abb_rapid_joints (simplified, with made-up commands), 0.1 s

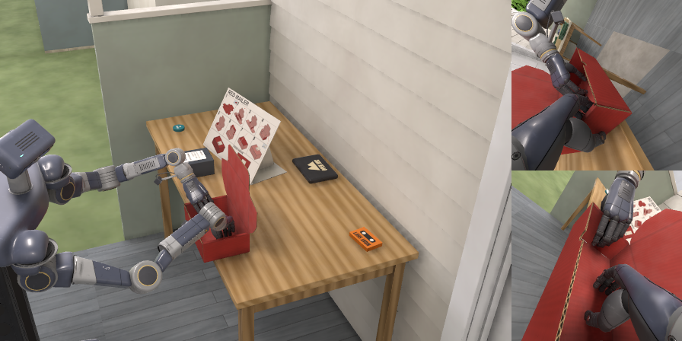R joints -7 73 -48 39 68 -66 -53, 636 109 799, 21 0 -98, 13 99 3, 45, tips 15 17 124, 21 77 125, 4 77 125, -12 77 122, -28 79 109. L joints 55 67 -62 75 86 -77 -73, 578 280 814, 34 8 -94, -22 98 0, 40, tips 15 -33 125, 21 -90 125, 4 -86 125, -12 -77 122, -29 -68 110. Torso joints 411. Base. Camera 459 -1484 2085, 16 84 -52, 98 -18 0
T_ROB_R: MoveAbsJ [-7.4,73.3,-47.8,39.0,67.8,-66.2,-53.1], v10, fine, tool0;
T_ROB_R: g_MoveTo 44.6;
T_ROB_R: Set_thumb [15.0,17.2,124.3];
T_ROB_R: Set_index [20.9,76.8,125.3];
T_ROB_R: Set_middle [3.9,76.8,124.9];
T_ROB_R: Set_ring [-12.5,77.3,121.8];
T_ROB_R: Set_little [-27.8,79.5,109.3];
T_ROB_L: MoveAbsJ [54.5,67.1,-61.8,75.5,86.5,-77.4,-73.0], v10, fine, tool0;
T_ROB_L: g_MoveTo 39.7;
T_ROB_L: Set_thumb [15.3,-33.2,124.7];
T_ROB_L: Set_index [20.9,-89.8,125.0];
T_ROB_L: Set_middle [4.0,-86.0,125.3];
T_ROB_L: Set_ring [-12.4,-77.0,121.6];
T_ROB_L: Set_little [-28.7,-67.6,109.5];
Set_torso [411.2];
Set_base [0.0,0.0,0.0];

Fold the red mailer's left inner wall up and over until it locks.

T_ROB_R: MoveAbsJ [-7.4,72.0,-47.4,37.8,68.5,-65.0,-54.9], v100, fine, tool0;
T_ROB_R: g_MoveTo 43.8;
T_ROB_R: Set_thumb [17.0,18.1,125.0];
T_ROB_R: Set_middle [4.0,76.9,124.9];
T_ROB_R: Set_ring [-12.5,77.1,121.8];
T_ROB_R: Set_little [-27.7,79.1,109.3];
T_ROB_L: MoveAbsJ [54.2,66.9,-61.8,74.5,86.6,-77.4,-73.3], v40, fine, tool0;
T_ROB_L: g_MoveTo 35.2;
T_ROB_L: Set_thumb [15.8,-39.2,122.7];
T_ROB_L: Set_index [20.9,-85.8,125.5];
T_ROB_L: Set_middle [4.0,-84.0,125.3];
T_ROB_L: Set_ring [-12.3,-79.2,121.6];
T_ROB_L: Set_little [-27.7,-74.6,109.5];
Set_torso [410.2];
